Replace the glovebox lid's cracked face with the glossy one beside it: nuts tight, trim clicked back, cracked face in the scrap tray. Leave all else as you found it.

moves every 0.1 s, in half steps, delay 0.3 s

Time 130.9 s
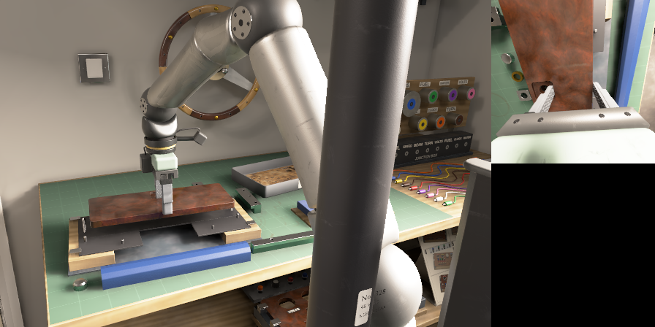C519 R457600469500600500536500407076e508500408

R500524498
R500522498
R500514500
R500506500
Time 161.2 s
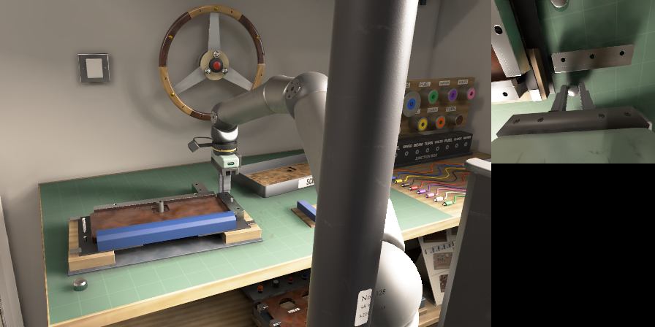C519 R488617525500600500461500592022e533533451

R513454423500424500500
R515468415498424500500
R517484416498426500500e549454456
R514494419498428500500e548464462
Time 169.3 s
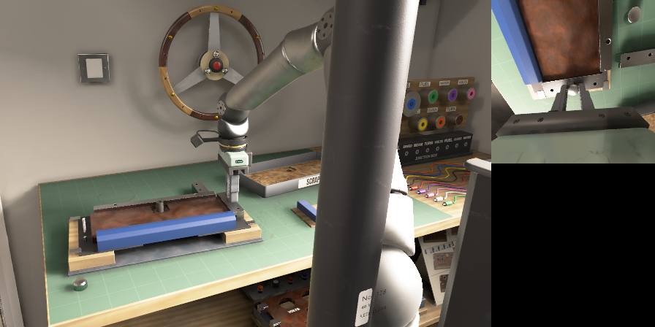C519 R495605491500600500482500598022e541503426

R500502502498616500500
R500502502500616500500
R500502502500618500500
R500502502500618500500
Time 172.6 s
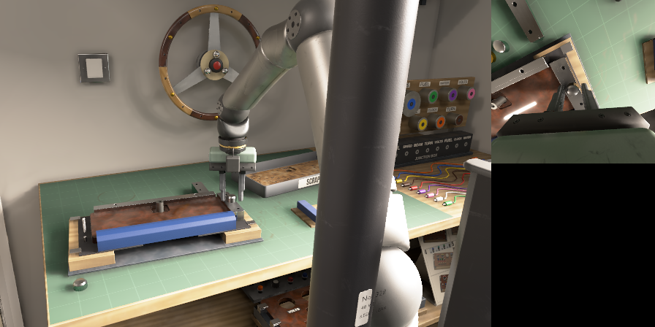C519 R495605491500600500599500515032e530501421

R500500500500384500500
R500500500500382500500
R500500500502382500500e535510516
R500500500502382500500
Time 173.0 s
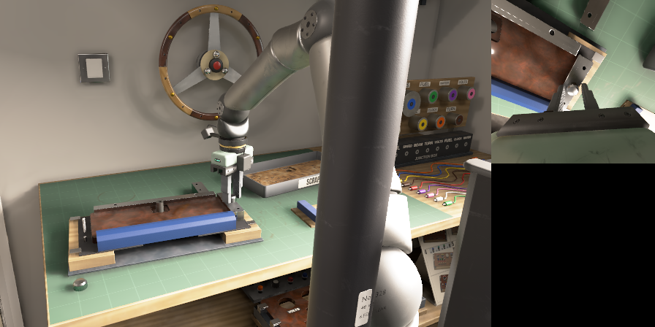C519 R495605491500600500550500587032e535502424

R500500500500384500500
R500500500500384500500
R500500500500384500500
R500500500500392500468
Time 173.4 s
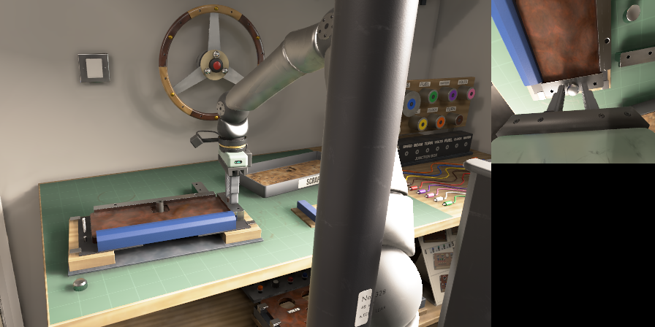C519 R495605491500600500462500593032e543504427

R500500502500434500500
R500500500500488500500
R500502500500550500500
R500502500500596500500
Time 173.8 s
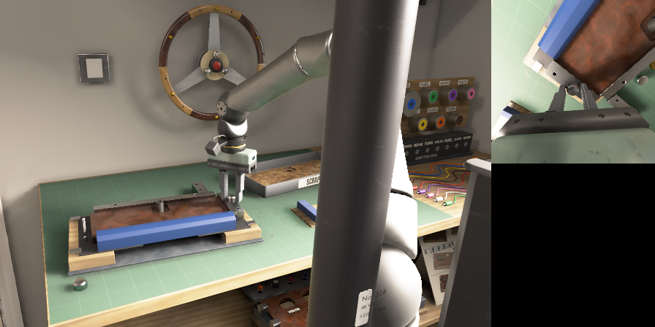C519 R495605491500600500405500531023e549507431

R500502500500614500500
R500502500500616500500
R500502500500618500500
R500502500500618500500e474490488
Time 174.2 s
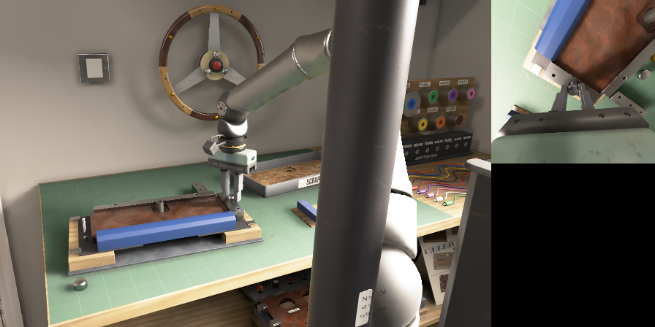C519 R495605491500600500418500557022e547506429

R500502500500618500500
R500502502500616500500
R500502502500616500500
R500502502500618500500
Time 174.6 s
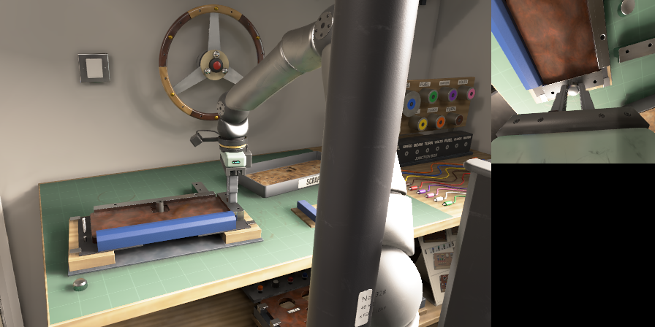C519 R495605491500600500493500600022e540503426

R500502502498618500500
R500502502498616500500
R500502502500616500500
R500502502500618500500
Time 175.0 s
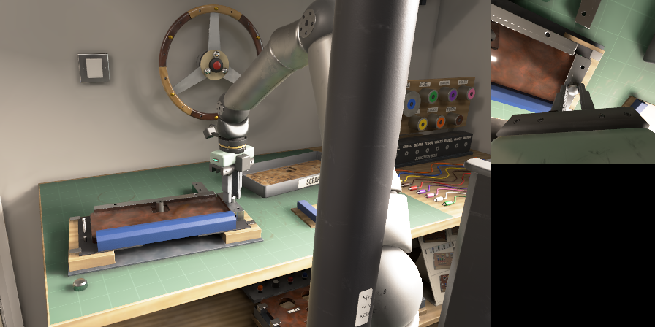C519 R495605491500600500574500567022e533501423

R502502502500618500500
R502502502500618500500
R502502502500618500500e479500493
R502502502500616500500
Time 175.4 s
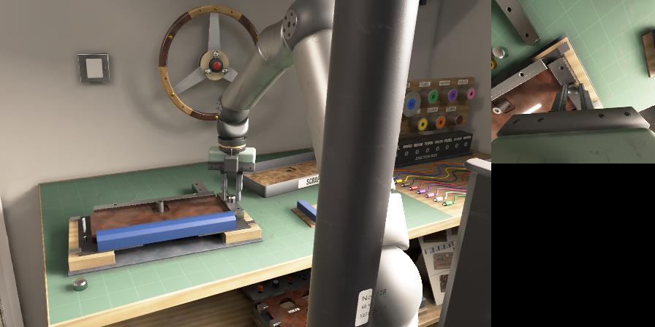C519 R494605491500600500599500484022e527501420

R502502502500616500500
R502502502500618500500
R502502502500618500500
R502502500500608500500
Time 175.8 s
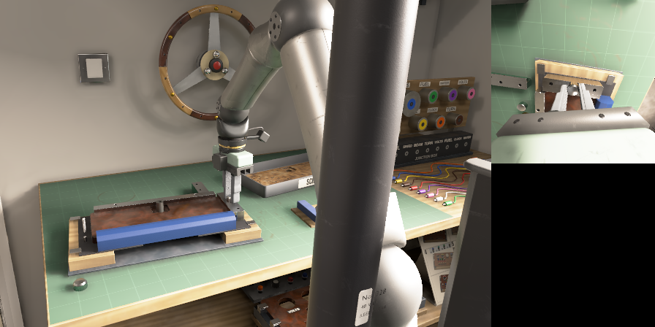C519 R494605491500600500549500413022e521500418

R502502500500568500500
hold
hold
hold
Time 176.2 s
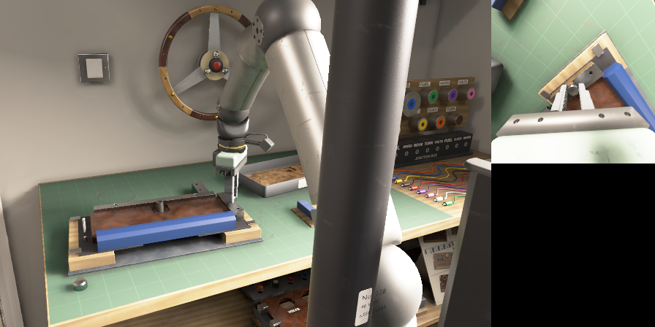C519 R494605491499600500465500406022e515501416

R502502500500498500510
R502502500500488500500
R500502500500448498500
R500500500500404498500
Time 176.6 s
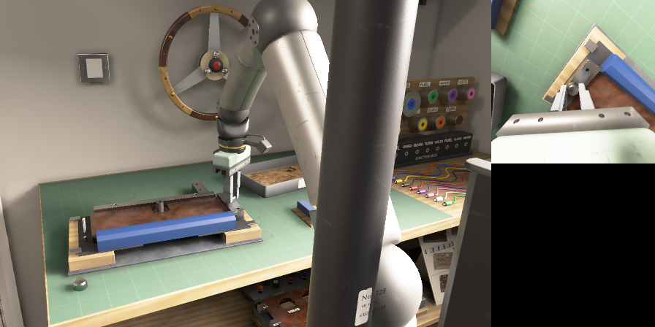C519 R494605491499600500456500410022e515501415

R500498500500386500500
R500500500500384500500
R498500500500382500500
R500500500500382500500
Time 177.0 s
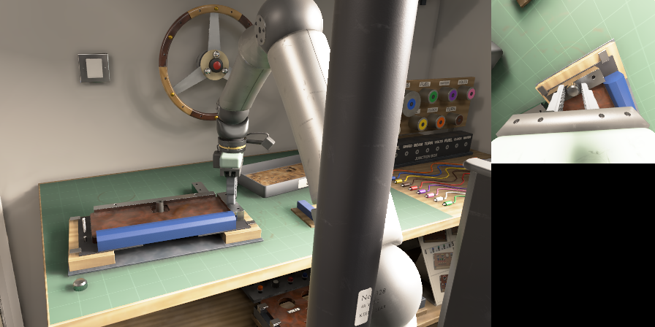C519 R495605491500600500504500400032e517501416

R500500500500384500500e534502514
R500500500500384500500
R500500500500382500500
R500500500500384500500
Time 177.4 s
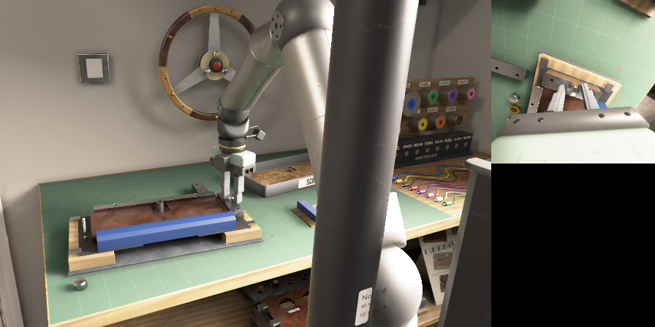C519 R495605491500600500581500441032e523500418

R500502500500384500500
R500500500500382500500
R500500500500382498500
R500500500500384498500
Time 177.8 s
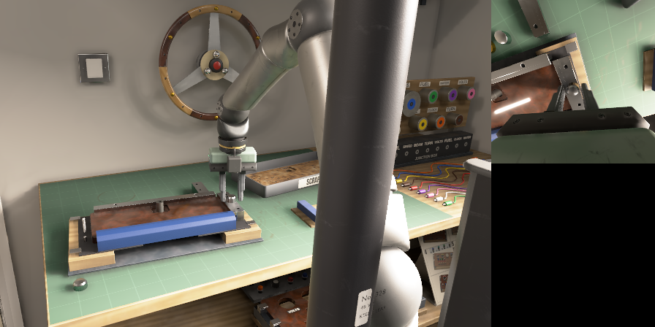C519 R495605491500600500597500526032e530501421

R500500500500384500500
R500500500500384502500
R500500500500382500500e537510517
R500500500500382500500
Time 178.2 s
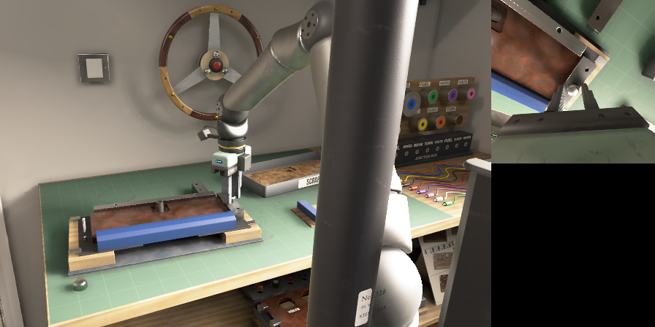C519 R495605491500600500540500592032e535502424

R500500500500384500500
R500500502502384500500
R500500500500382500500
R502502500500392500468
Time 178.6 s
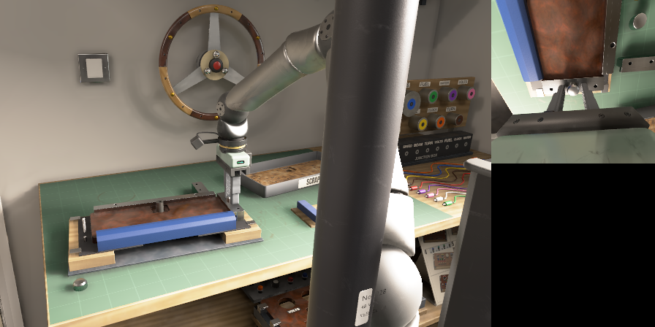C519 R495605491500600500453500588032e543504427

R500500500500436500500
R500500498500488500500
R500500498500548500500
R500500500500596500500
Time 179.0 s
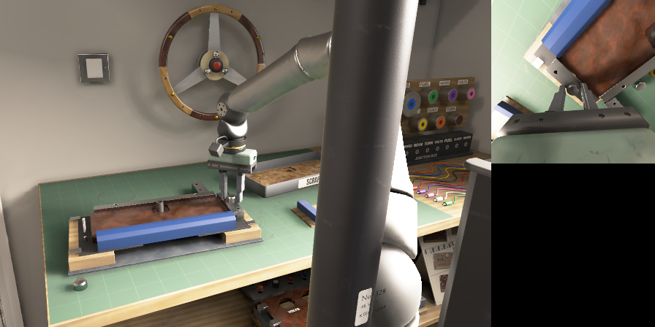C519 R495605491500600500403500526023e549507431

R500500500500616500500
R500500500500618500500
R500500500500618500500
R500500500500616500500
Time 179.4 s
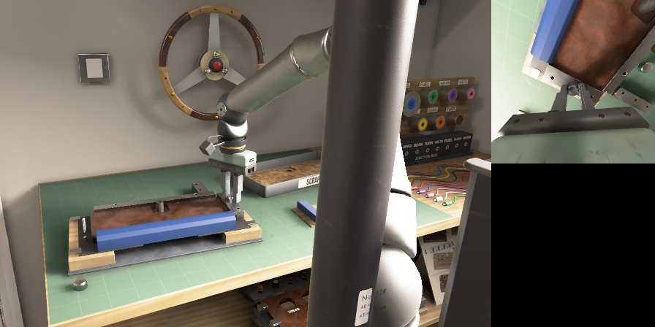C519 R495605491500600500425500566022e547506429

R500500500500616500500e476492488
R500500502500618500500
R500500502500618500500
R500500502500616500500
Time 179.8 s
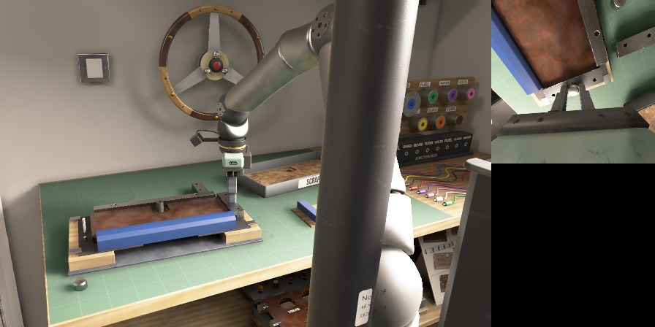C519 R495605491500600500504500600022e539503426

R500500502500618500500
R500500502500618500500
R500500502500616500500
R500500502500616500500
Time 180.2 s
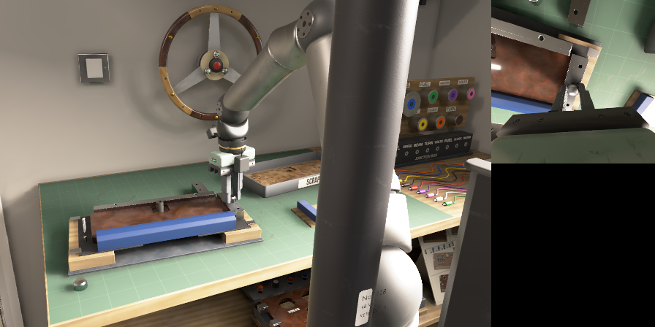C519 R495605491500600500581500559022e533501423

R502500502500616500500
R502500502500618500500
R502500502500618500500
R502500502500618500500
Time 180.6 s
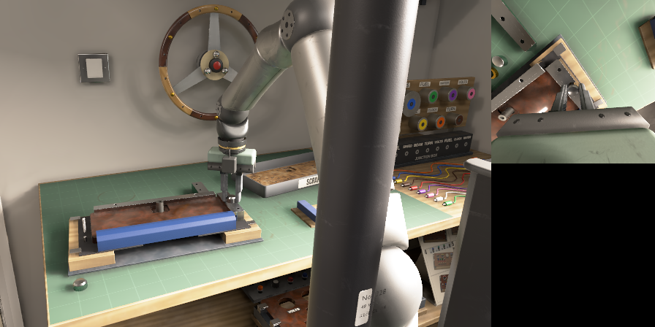C519 R494605491500600500596500474022e527501420

R502500502500618500500e479502493
R502500502500616500500
R502500502500618500500
R502500500500610500500
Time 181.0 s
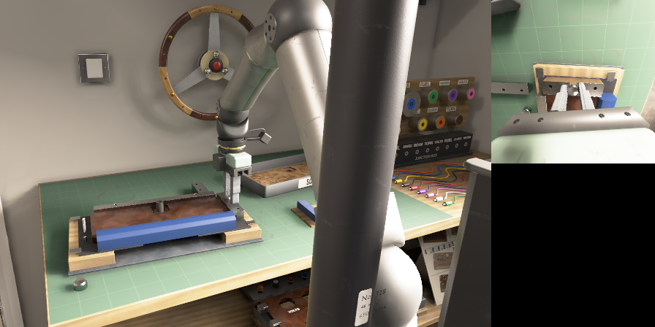C519 R494605491500600500539500408022e520501418

R500500500500494500500
R500500500500452500500
hold
hold
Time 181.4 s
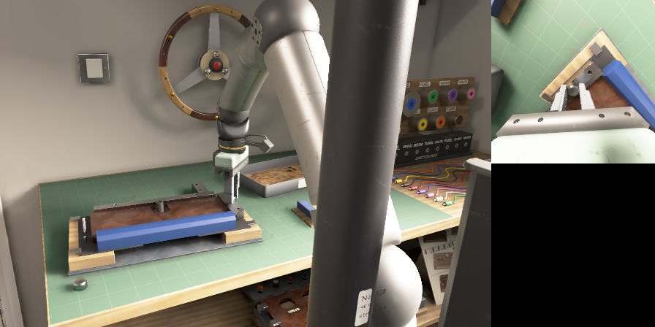C519 R494605491500600500469500405023e515501416

hold
R500500500500526500500
R500500500500550500500
R500500500500540500500
hold
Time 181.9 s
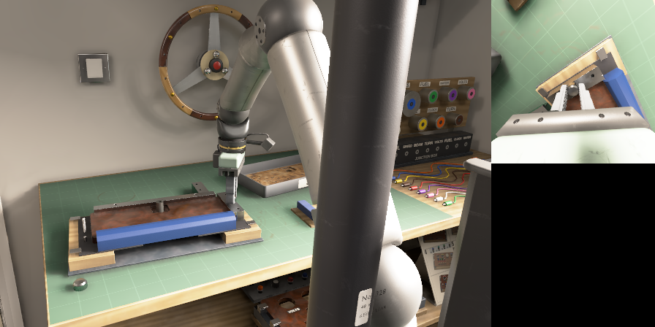C519 R494605491499600500486500401022e517501416

R500500500500508500500
hold
hold
hold
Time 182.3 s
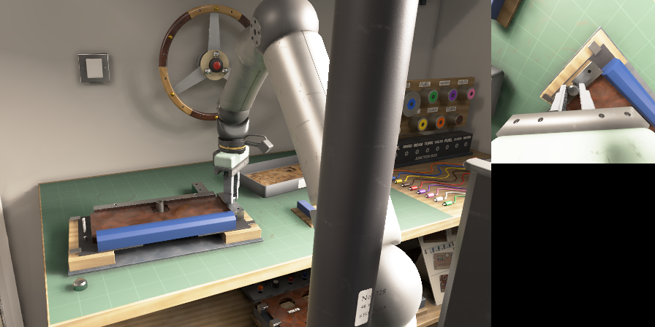C519 R494605491499600500464500407023e515501416

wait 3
R498500500
hold
hold
R498500500500530500500
R498500500500556500500
R500500500500542500500
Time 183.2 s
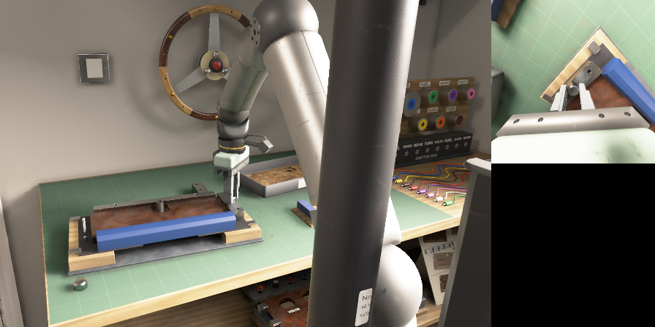C519 R494605491500600500463500407023e515501416

R500500498500516500500
hold
hold
R500500498498530500500
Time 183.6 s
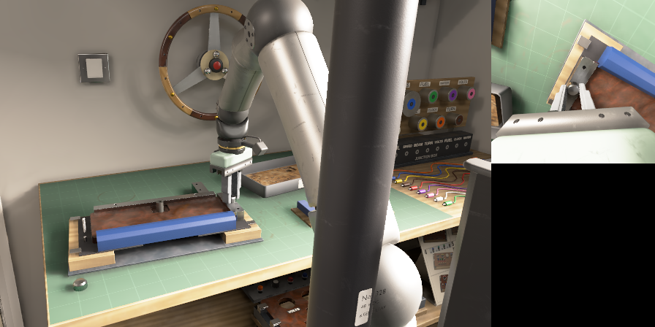C519 R494605491500600500441500420024e513502415

R500500498498554500500
R498500500500540500500
hold
hold
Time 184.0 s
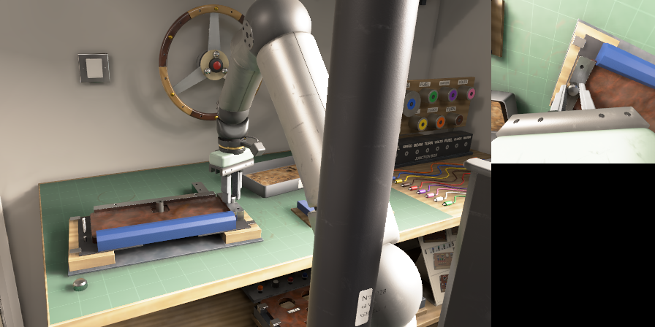C519 R494605491500600500429500430023e512502415

R498502500500528500500
R498502500500552500500
R500500498500540502500
R498500498500518502500
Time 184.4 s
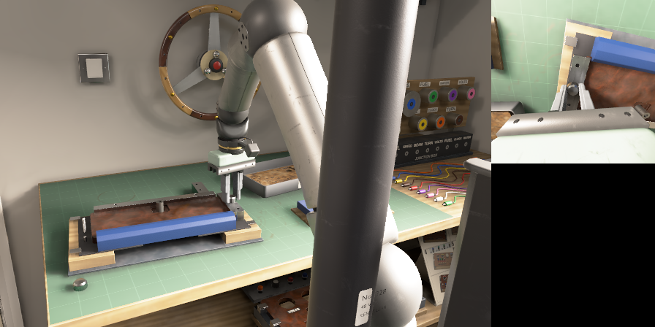C519 R494605491500600500419500441022e511502414

hold
hold
R500500500500500500500
hold
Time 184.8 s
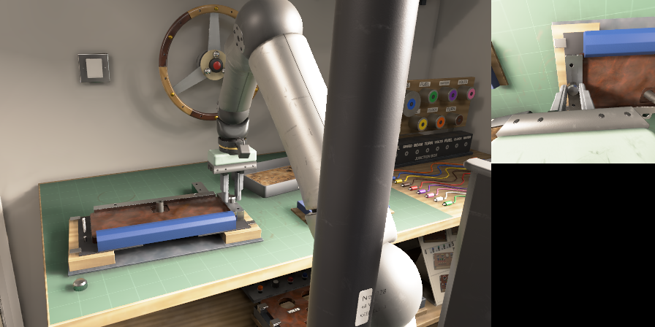C519 R494605491500600501409500460023e509502413

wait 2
R500500500500500500510
R500500500500500500509
hold
R500500500
R500494500500502500500
R500482500500504500500
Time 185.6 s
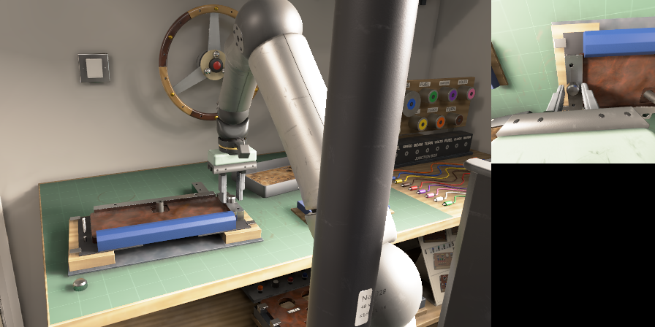C519 R494605491499600501409500459032e509502414

R497472505500494500512
R488472518500468500500
R480480532500442500500
R474488541498420500500
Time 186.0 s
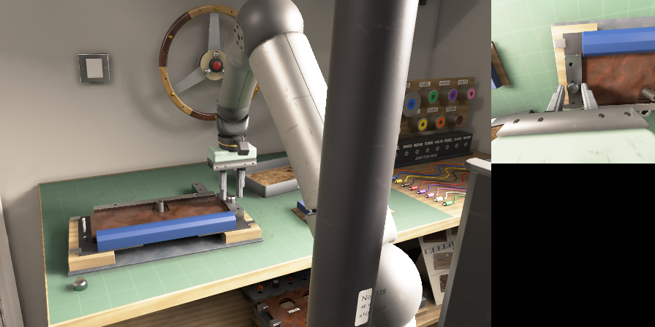C519 R494603491499600501408500460032e509502413

R473494547500406500500
R472498549500400500500
R471500547500400500500
R471504547500400500500
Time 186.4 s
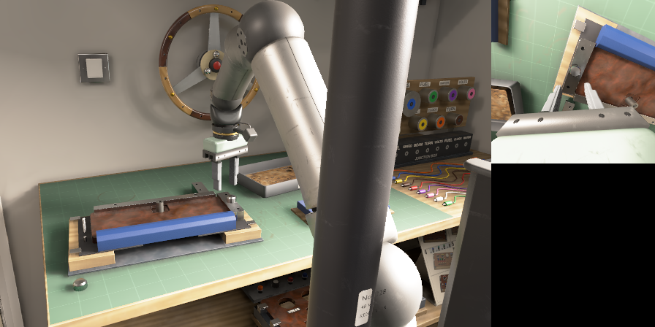C519 R489599499500600500438499421044e510504417

R473504547502402500500
R473508547502402500500
R471510545500400500500
R471514545500400500500
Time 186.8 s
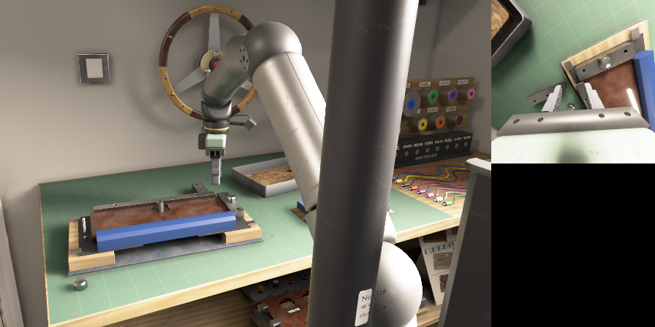C519 R483599510500600499510499401044e511512427

R473518545500400500500
R476522544500400500500
R477530540500400500500
R480536532502400500500
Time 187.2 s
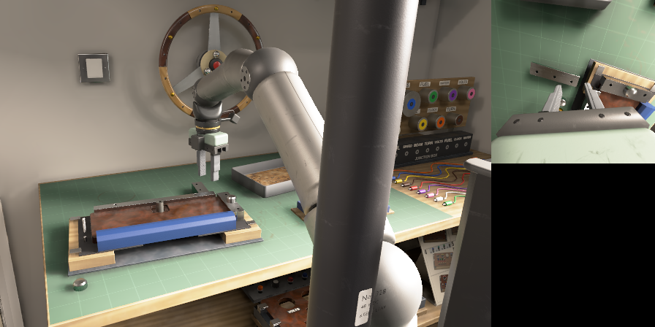C519 R477601520500600500576500435044e512522437

R486536524502408500500
R493526513500426500500
R497518503500448500500
R498508500500474502500
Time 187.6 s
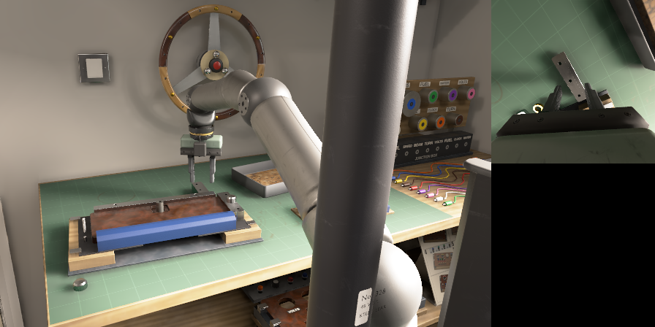C519 R472608528501600500600499506044e511536446

R500502500
R500502500500500500500
R500500500
R500502500
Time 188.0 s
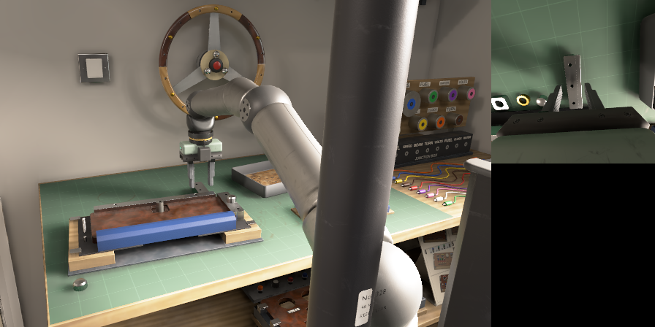C519 R472611529500600500593500537044e512540449

R502508500
R502514500502502498500
R502516500
R500516500500500500500
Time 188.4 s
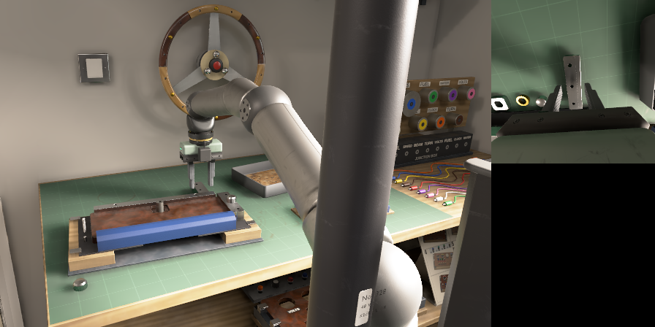C519 R472612529500600500593500537044e512540449

R502512500
R500506500
hold
R500500500500500500460
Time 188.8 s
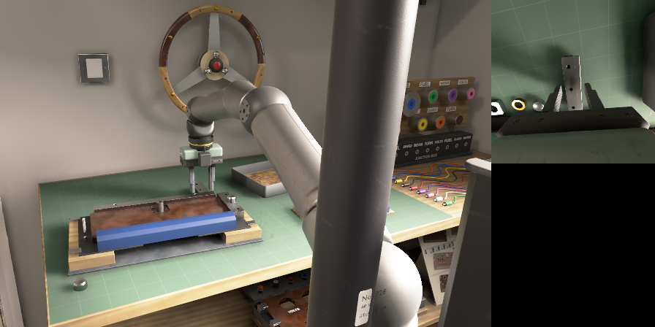C519 R472615529501600500593499537044e511540449

R500500500500500500460
R500500500500500500462
hold
hold
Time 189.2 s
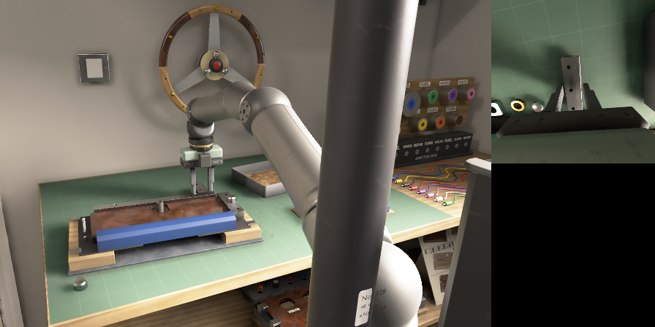C519 R472616529500600500593499537030e511540449

hold
R500484500
R497466495
R484444480
R467434464
R455436447
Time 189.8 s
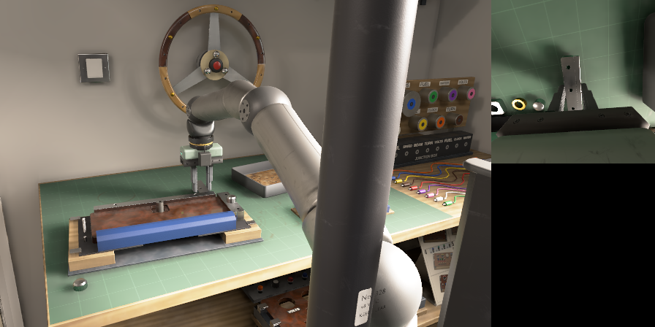C519 R472614529500600500593499537030e512540449

R447450435
R439460427
R437470424
R438476422e486462462
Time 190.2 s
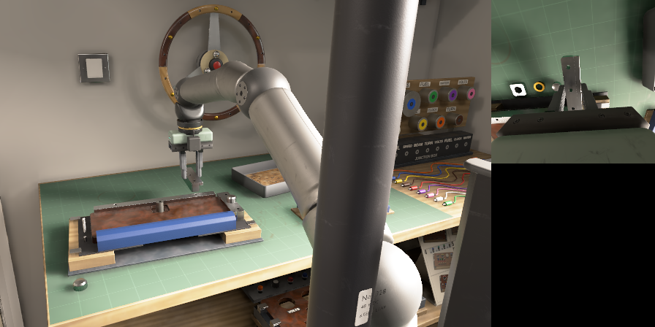C519 R464601519500600501593499537030e510531443

R436480422
R436486422
R434490421
R435492424
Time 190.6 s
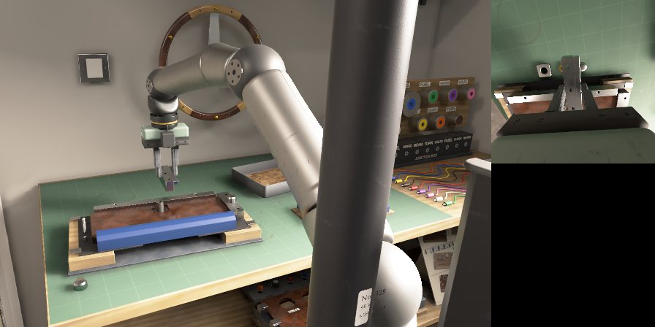C519 R450594503501600501593499537030e506521433

R434496421
R434498421
R436502422
R438508422
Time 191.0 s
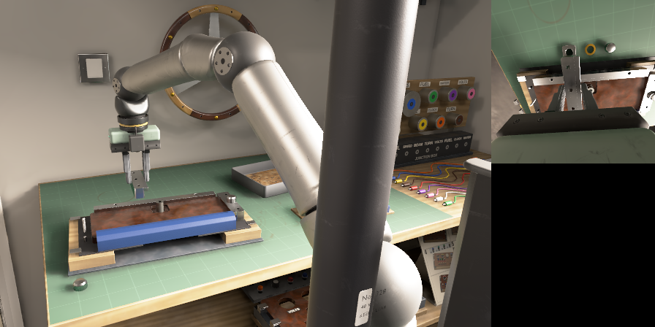C519 R436592485501600501593499536030e501515425

R439512427
R450516441
R466520460
R483518478
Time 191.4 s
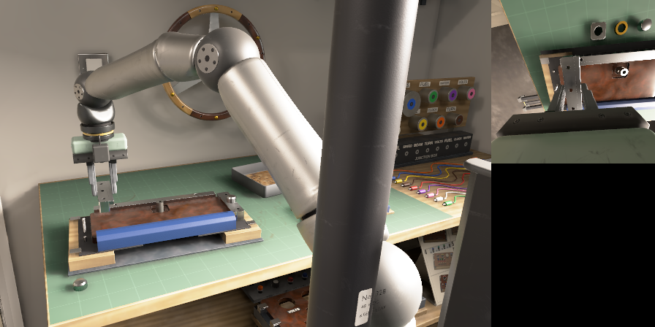C519 R422593468501600501593499537030e494514418

R494516492
R498508498
R500502500
hold
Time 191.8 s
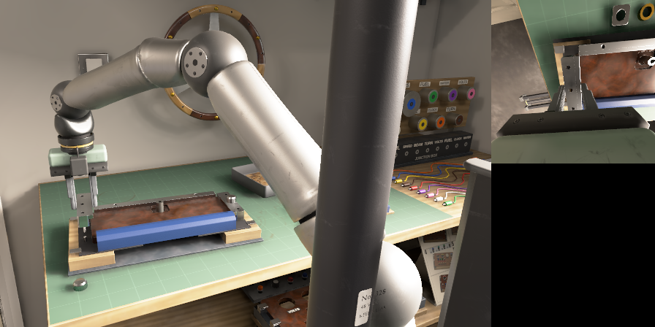C519 R415597460501600501593499536030e490515414

hold
R500502500
R500504502500500502500
R500514502
R502522500
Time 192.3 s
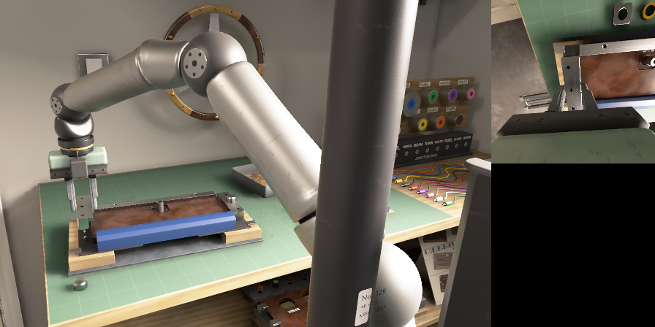C519 R415598460501600501593499537030e489515414

R500528500
R500528500
R500524500
R500518500
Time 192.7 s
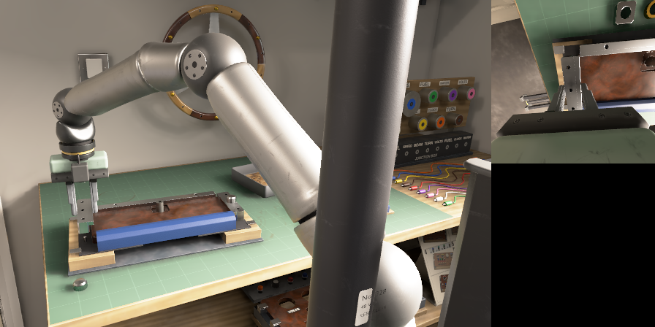C519 R415601460500600500593500537030e489516415

R500512500
R500506500
R500502500
hold
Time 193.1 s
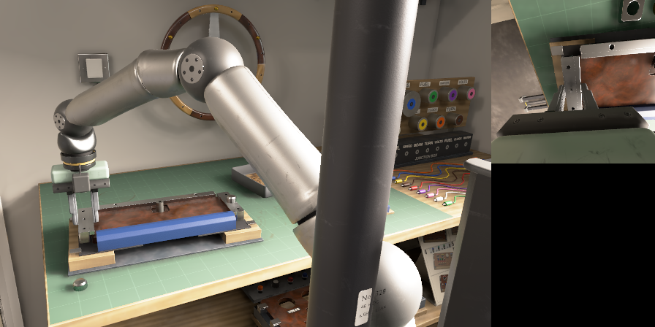C519 R415607460500600500593500537030e488518416

hold
R500500500500500500514
hold
hold
hold
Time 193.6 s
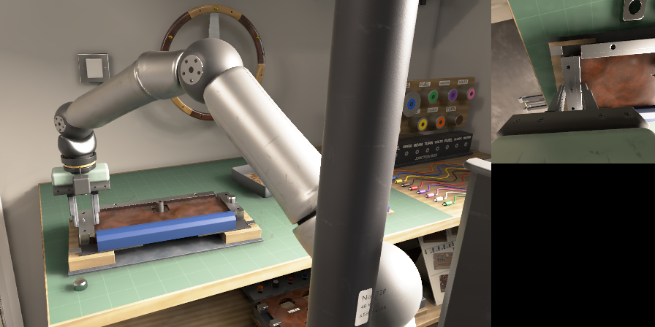C519 R415608460500600500593500536030e488518416

R500492500
R500478500
R503468488500488500495
R507468471500468500500
R514474448500444500500
